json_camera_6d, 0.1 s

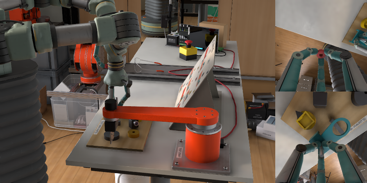R -80 51 1621, 1 93 38, -100 4 -7, 6, tips 0 -9 146, 9 5 146, -11 6 146. L -128 -116 1750, 1 93 38, 63 29 -72, 21, tips 0 18 146, 16 -9 146, -16 -9 146. Base. Camera 723, -1 -93 -38
{"right": {"position": [-0.080, 0.051, 1.621], "rotation": [0.082, 0.375, -0.923, -0.997, 0.044, -0.070], "gripper": 0.006, "thumb": [0.000, -0.009, 0.146], "index": [0.009, 0.005, 0.146], "middle": [-0.011, 0.006, 0.146]}, "left": {"position": [-0.128, -0.116, 1.750], "rotation": [0.779, -0.241, 0.579, 0.627, 0.291, -0.722], "gripper": 0.021, "thumb": [0.000, 0.018, 0.146], "index": [0.016, -0.009, 0.146], "middle": [-0.016, -0.009, 0.146]}, "base": [0.000, 0.000, 0.000]}

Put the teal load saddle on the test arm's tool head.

{"right": {"position": [-0.081, 0.035, 1.614], "rotation": [0.082, 0.374, -0.924, -0.997, 0.043, -0.071], "gripper": 0.000, "thumb": [0.000, -0.006, 0.145], "index": [0.005, 0.003, 0.144], "middle": [-0.006, 0.004, 0.144]}, "left": {"position": [-0.128, -0.116, 1.750], "rotation": [0.779, -0.242, 0.579, 0.627, 0.291, -0.722], "gripper": 0.006, "thumb": [0.000, 0.010, 0.143], "index": [0.007, -0.003, 0.142], "middle": [-0.007, -0.004, 0.142]}, "base": [0.000, 0.000, 0.000]}
